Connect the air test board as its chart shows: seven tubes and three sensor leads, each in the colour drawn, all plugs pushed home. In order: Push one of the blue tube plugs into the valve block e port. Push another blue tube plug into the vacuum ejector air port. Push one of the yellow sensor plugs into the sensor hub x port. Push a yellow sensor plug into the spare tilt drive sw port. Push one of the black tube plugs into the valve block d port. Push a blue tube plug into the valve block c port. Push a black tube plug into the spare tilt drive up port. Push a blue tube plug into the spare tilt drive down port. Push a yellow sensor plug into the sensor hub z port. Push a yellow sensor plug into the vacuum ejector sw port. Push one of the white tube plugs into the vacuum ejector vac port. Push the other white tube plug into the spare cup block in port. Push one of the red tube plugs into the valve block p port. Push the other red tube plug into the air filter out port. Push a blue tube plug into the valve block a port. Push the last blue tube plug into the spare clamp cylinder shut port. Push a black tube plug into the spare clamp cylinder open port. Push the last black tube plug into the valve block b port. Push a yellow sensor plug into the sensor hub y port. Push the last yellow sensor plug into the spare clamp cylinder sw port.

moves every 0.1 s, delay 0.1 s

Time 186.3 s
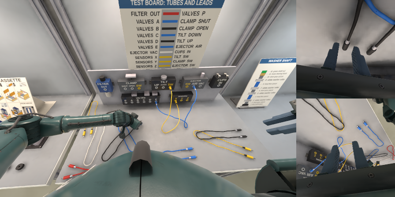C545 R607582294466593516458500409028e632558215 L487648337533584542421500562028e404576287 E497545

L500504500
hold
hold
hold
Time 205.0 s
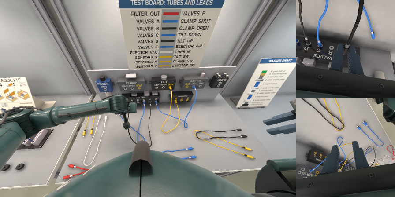C545 R607582294466593516458500409028e632558215 L477616337499585553400500498011e405570290 E497545

L552472474501499500500e547500525
L557476482501499500500e557499525
L558480491501499500500
L558483506502499500500
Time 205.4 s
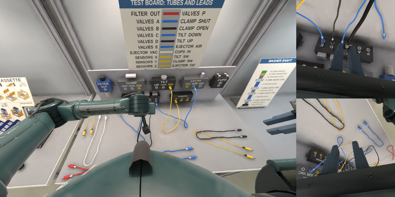C545 R607582294466593516458500409028e632558215 L500605329498584554400500497011e428570301 E497545

L554487521502498500500
L540493540502498500500
L524499554502499499500e525487505
L509504557502500499500e512488504
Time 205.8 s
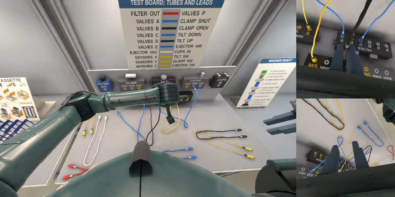C545 R607582294466593516458500409028e632558215 L518602344496583556400499493011e446566305 E497545

L501505551
L498504537
L498503523
L498502511
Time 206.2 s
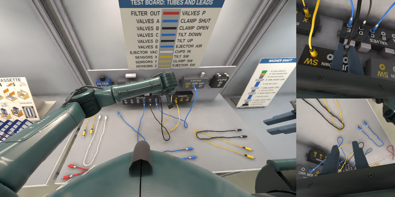C545 R607582294466593516458500409028e632558215 L518603359496582557400500494011e449563305 E497545

hold
L499500501
hold
hold
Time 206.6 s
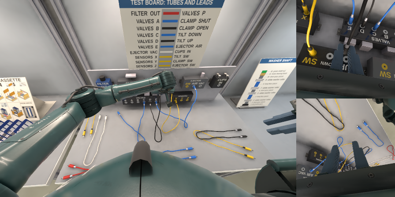C545 R607582294466593516458500409028e632558215 L518603361497582557400500494011e449563305 E497545

L496500505
L493499509500499500500
L492499511
L494499511
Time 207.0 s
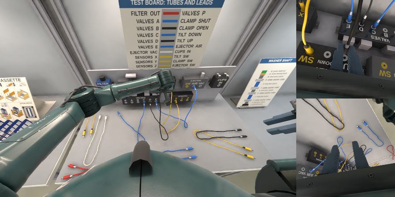C545 R607582294466593516458500409028e632558215 L516603363496582557400500493011e449563305 E497545

L495499511
L497499510501499500500
L498499510
L499499511
